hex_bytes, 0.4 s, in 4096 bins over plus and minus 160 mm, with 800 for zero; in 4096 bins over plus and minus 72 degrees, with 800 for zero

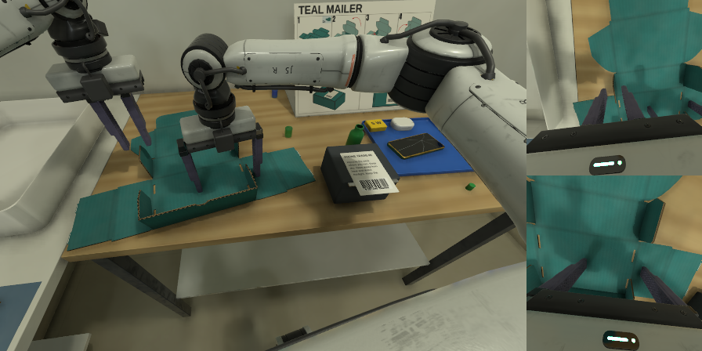R -82 388 334, 0 100 1, 94 0 34, 128. L -285 314 379, 0 100 0, 94 -1 33, 35. Base. Head -17 49. Camera 402, 0 75 66, 100 0 0

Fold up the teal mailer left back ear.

80080080080080080000081381984B800800800B9F800800800800800
